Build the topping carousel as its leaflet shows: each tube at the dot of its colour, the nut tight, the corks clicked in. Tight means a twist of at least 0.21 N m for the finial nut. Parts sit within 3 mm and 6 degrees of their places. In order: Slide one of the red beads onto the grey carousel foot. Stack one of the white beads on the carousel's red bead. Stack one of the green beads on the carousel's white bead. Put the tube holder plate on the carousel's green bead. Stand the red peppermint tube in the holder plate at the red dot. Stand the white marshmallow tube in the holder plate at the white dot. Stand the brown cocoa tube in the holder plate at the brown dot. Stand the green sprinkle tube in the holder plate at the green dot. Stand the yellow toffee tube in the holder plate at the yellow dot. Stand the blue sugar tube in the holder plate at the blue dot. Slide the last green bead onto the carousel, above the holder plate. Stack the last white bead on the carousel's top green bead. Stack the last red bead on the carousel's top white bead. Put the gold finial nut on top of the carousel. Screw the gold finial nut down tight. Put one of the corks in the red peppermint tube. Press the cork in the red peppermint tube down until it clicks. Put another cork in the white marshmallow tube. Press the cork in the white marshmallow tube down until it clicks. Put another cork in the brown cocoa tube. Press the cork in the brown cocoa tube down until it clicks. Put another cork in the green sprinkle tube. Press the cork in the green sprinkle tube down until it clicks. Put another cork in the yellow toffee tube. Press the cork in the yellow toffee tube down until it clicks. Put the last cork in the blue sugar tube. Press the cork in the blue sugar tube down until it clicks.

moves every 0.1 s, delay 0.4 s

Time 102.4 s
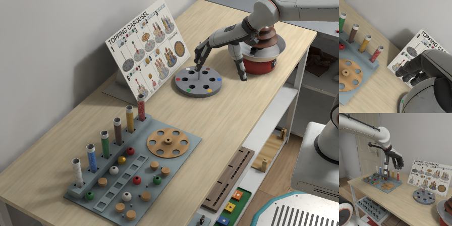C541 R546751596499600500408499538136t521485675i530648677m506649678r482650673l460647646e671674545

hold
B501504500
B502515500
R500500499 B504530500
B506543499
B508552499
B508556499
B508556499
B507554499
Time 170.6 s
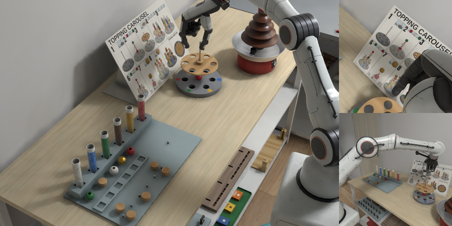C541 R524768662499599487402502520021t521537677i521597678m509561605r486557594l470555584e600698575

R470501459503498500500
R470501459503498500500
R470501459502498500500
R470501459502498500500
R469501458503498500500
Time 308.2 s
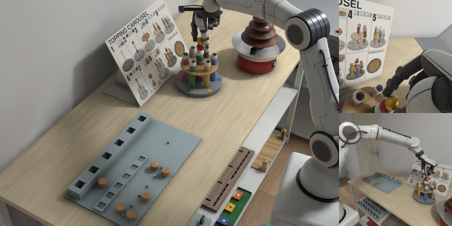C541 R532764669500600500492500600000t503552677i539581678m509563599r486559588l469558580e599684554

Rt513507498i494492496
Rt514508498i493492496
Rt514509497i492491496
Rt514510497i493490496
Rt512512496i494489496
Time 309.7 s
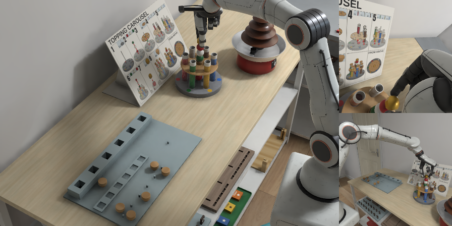C541 R532764669500600500492500600016t515540677i527592679m509563599r486559588l469558580e599684554

Rt509512499i494488497
Rt511508500i494491498
Rt511507500
Rt511507499i494492497
R501500499t512507498i493492496
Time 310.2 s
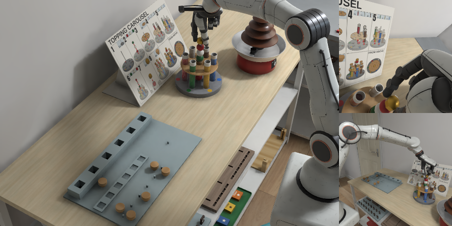C541 R532764669500600500492500600000t503552677i539581678m509563599r486559588l469558580e599684554

Rt513508498i493492496
Rt514509497i493491496
Rt514510497i493490496
Rt513512496i493489496
Rt511513496
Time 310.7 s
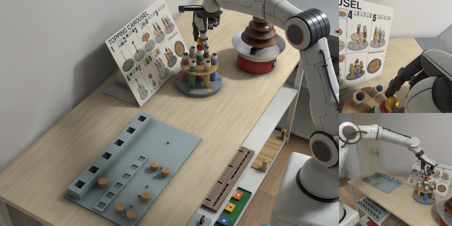C541 R532764669500600500492500600006t508547677i533585679m509563599r486559588l469558580e599684554

Rt504500500i497500500
Rt501498500i499502500
Rt500496500i500504500
Rt498497499i502503499
Rt491499500i508500500
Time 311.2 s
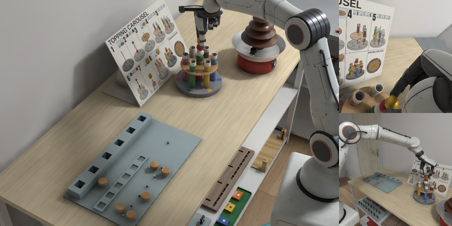C541 R532765669500600500492500600011t521544677i522589679m509563599r486559588l469558580e599684554

Rt484504500i514496500
Rt483509500i515492500
Rt490510500i510491500
Rt500510499i502491499
Rt508511499i495489498
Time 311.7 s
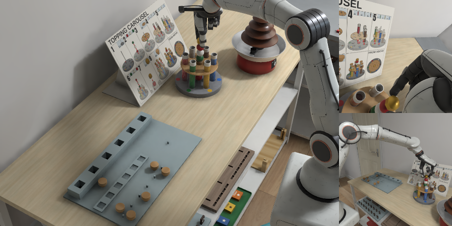C541 R532764669500600500492500600015t511541677i531591679m509563599r486559588l469558580e599684554

Rt510512499i493488497
Rt511507500i495492498
Ri495493497
Rt512507499i494493497
Rt512507498i493492496
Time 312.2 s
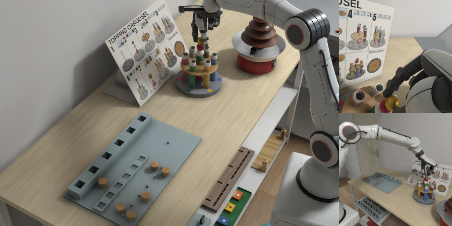C541 R532764669500600500492500600000t504552677i538580679m509563599r486559588l469558580e599684553

Rt513508497i493492496
Rt513509497i493491496
Rt513510496i494490496
Rt512512496i495489496
hold
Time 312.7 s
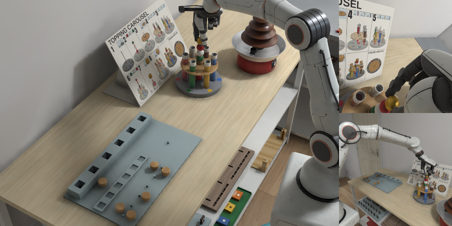C541 R532765669500600500492500600006t510547677i531585679m509563599r486559588l469558580e599684554

Rt503499500i497501500
Rt501496500i499504500
Rt500496500i500504500
Rt494498500i506502500
Rt487502500i512498500
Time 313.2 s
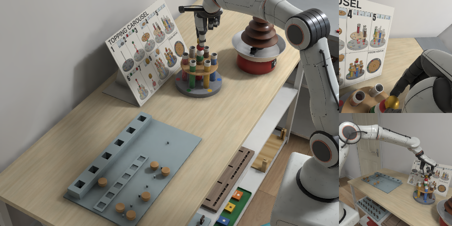C541 R532765669500600500492500600011t520544677i522589679m509563599r486559588l469558580e599684554

Rt483507500i516493500
Rt486509500i513492500
Rt495510499i504491499
Rt505511499i497489498
Rt510512499i493488497
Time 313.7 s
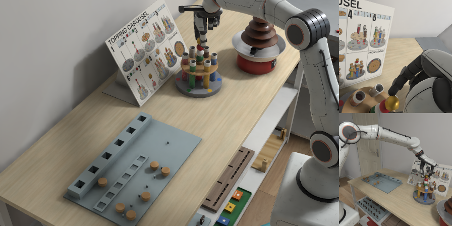C541 R532764669500600500492500600012t507543677i535589679m509563599r486559588l469558580e599684554

Rt511507500i494491498
Rt511507499i495492497
Rt512507499i495492497
Rt512507498i494492496
Rt513508498i493492496
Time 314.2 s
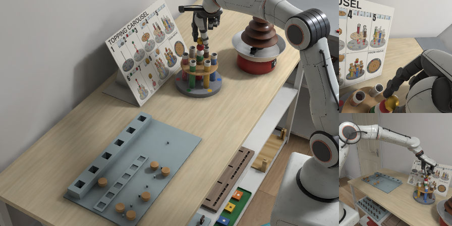C541 R532764669500600500492500600000t504552677i537581679m509563599r486559588l469558580e599684554

Rt514509497i493491496
Rt514510497i493490496
Rt514511496i494489496
Ri495488496
Rt504500500i496500500
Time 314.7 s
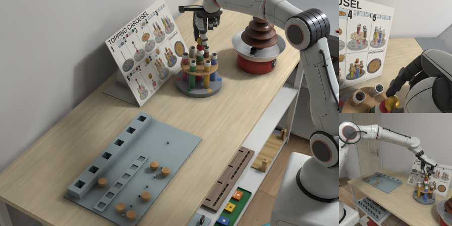C541 R532765669500600500492500600007t510546677i531586679m509563599r486559588l469558580e599684554

Rt502497500i499503500
Rt501496500i500504500
Rt497497499i504502499
Rt490501500i510499500
Rt484506500i515495500
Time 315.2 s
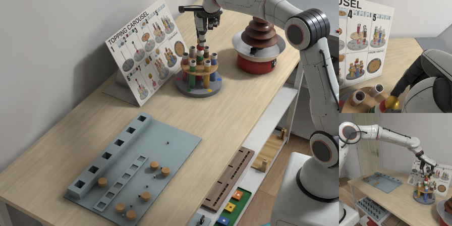C541 R532765669500600500492500600013t520542677i522590679m510563599r486559588l469558580e599684554

Rt484509500i514492500
Rt491509500i507492500
Rt501510500i500491499
Rt509512499i495488497
Rt510512498i494488496
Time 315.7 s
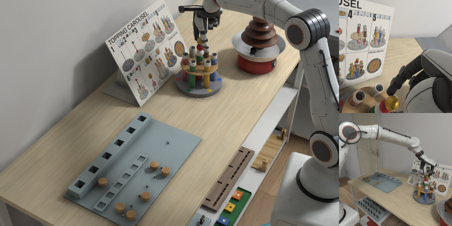C541 R532764669500600500492500600009t504545677i538587679m509563599r486559588l469558580e599684554

Rt511507499i495491497
Ri494492497
Rt512506499i493492497
Rt513507498i493492496
Rt514508497i493491496
